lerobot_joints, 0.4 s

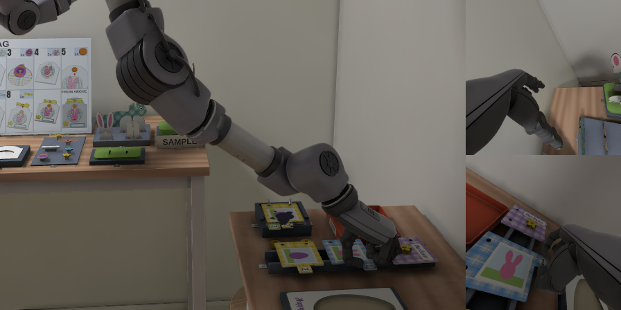R joints -8 33 55 6 -22 55, 324 -640 18, 3 2 -100, 68 -74 0, 11, tips 15 27 109, 22 62 110, 5 44 66, -12 41 59, -28 39 53. L joints 23 23 88 24 -74 -1, 593 424 282, 0 0 -100, -100 0 0, 96, tips 15 12 123, 26 -105 124, 5 -106 125, -16 -106 122, -40 -102 103. Torso joints 731. Base. Camera -656 -1325 609, 65 69 -31, 73 -68 0
{"right_j1.pos": -8.5, "right_j2.pos": 33.3, "right_j3.pos": 55.0, "right_j4.pos": 6.3, "right_j5.pos": -22.1, "right_j6.pos": 55.2, "right_grip.pos": 11, "right_thumb_x.pos": 15.2, "right_thumb_y.pos": 27.2, "right_thumb_z.pos": 108.6, "right_index_x.pos": 22.2, "right_index_y.pos": 61.9, "right_index_z.pos": 109.8, "right_middle_x.pos": 5.0, "right_middle_y.pos": 43.7, "right_middle_z.pos": 66.4, "right_ring_x.pos": -11.6, "right_ring_y.pos": 41.3, "right_ring_z.pos": 59.5, "right_little_x.pos": -27.5, "right_little_y.pos": 39.4, "right_little_z.pos": 53.3, "left_j1.pos": 22.9, "left_j2.pos": 23.4, "left_j3.pos": 87.7, "left_j4.pos": 23.6, "left_j5.pos": -73.8, "left_j6.pos": -0.9, "left_grip.pos": 100, "left_thumb_x.pos": 15.0, "left_thumb_y.pos": 12.0, "left_thumb_z.pos": 123.1, "left_index_x.pos": 25.9, "left_index_y.pos": -105.4, "left_index_z.pos": 124.4, "left_middle_x.pos": 5.0, "left_middle_y.pos": -106.2, "left_middle_z.pos": 125.3, "left_ring_x.pos": -16.1, "left_ring_y.pos": -106.3, "left_ring_z.pos": 121.7, "left_little_x.pos": -39.7, "left_little_y.pos": -102.0, "left_little_z.pos": 103.2, "t1.pos": 730.9, "forward.pos": 0.0, "left.pos": 0.0, "turn_left.pos": 0.0}

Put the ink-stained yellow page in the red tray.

{"right_j1.pos": -8.5, "right_j2.pos": 33.3, "right_j3.pos": 55.0, "right_j4.pos": 6.3, "right_j5.pos": -22.1, "right_j6.pos": 55.2, "right_grip.pos": 20, "right_thumb_x.pos": 15.2, "right_thumb_y.pos": 23.1, "right_thumb_z.pos": 108.6, "right_index_x.pos": 23.2, "right_index_y.pos": 69.9, "right_index_z.pos": 109.8, "right_middle_x.pos": 5.0, "right_middle_y.pos": 43.6, "right_middle_z.pos": 73.1, "right_ring_x.pos": -11.5, "right_ring_y.pos": 40.0, "right_ring_z.pos": 65.1, "right_little_x.pos": -27.3, "right_little_y.pos": 37.5, "right_little_z.pos": 58.8, "left_j1.pos": 22.9, "left_j2.pos": 23.4, "left_j3.pos": 87.7, "left_j4.pos": 23.6, "left_j5.pos": -73.8, "left_j6.pos": -0.9, "left_grip.pos": 100, "left_thumb_x.pos": 15.0, "left_thumb_y.pos": 12.0, "left_thumb_z.pos": 123.1, "left_index_x.pos": 25.9, "left_index_y.pos": -105.4, "left_index_z.pos": 124.4, "left_middle_x.pos": 5.0, "left_middle_y.pos": -106.2, "left_middle_z.pos": 125.3, "left_ring_x.pos": -16.1, "left_ring_y.pos": -106.3, "left_ring_z.pos": 121.7, "left_little_x.pos": -39.7, "left_little_y.pos": -102.0, "left_little_z.pos": 103.2, "t1.pos": 730.9, "forward.pos": 0.0, "left.pos": -0.1, "turn_left.pos": 0.0}
